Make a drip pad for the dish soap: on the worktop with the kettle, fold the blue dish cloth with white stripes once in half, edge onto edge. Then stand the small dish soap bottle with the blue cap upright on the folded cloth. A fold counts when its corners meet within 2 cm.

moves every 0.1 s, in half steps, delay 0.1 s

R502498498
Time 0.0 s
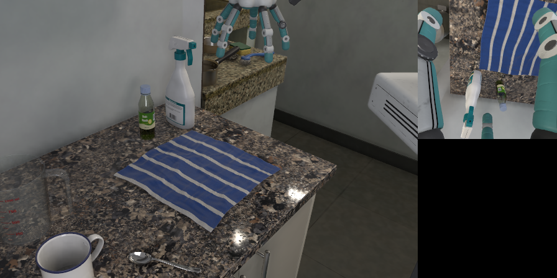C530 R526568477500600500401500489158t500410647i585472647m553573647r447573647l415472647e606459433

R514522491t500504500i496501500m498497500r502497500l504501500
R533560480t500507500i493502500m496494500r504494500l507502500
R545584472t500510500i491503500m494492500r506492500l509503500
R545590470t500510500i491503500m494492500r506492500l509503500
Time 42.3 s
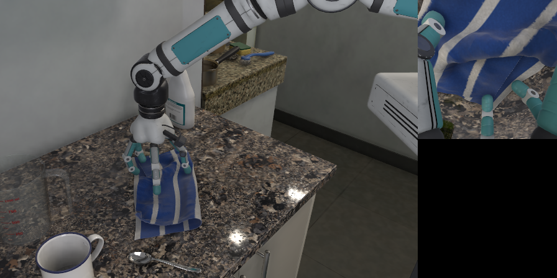C530 R471641455499600503401499513102t500413647i611464630m526536647r473537646l393465634e556523434

hold
hold
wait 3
Rr492510500
hold
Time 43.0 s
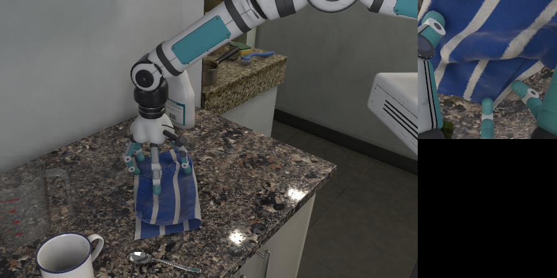C530 R471641455499600503401499513105t500413647i611464630m526536647r470541647l393465634e556523434

hold
hold
hold
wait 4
R504488500
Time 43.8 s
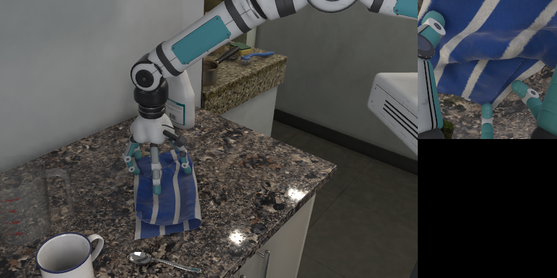C530 R471640455499600503401499513112t500413647i611464630m526536647r464549646l393465634e556523434

R504476500500498498500
R504468502500486500500
R506470504498472500500
R508472510498466500500
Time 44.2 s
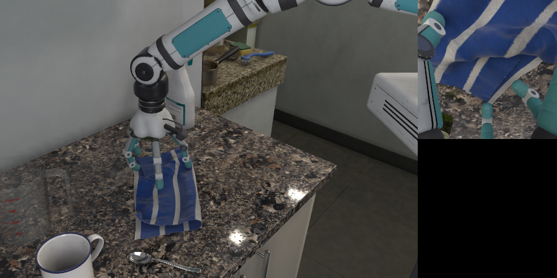C530 R471635455499600502400499502112t500413647i611464630m527536647r464549646l393465634e557519434

R513474515498464498500
R515474519498464498500
R515478519498468500500
R513488511498480500500
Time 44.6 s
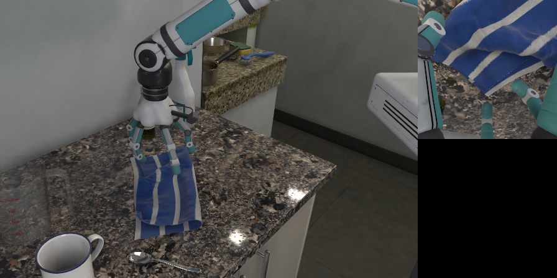C530 R474630460500600500403500474112t500413647i611464630m527536647r464549646l393465634e559515437

hold
hold
R502498498
Rt500509500m508511500r507491500l506502504
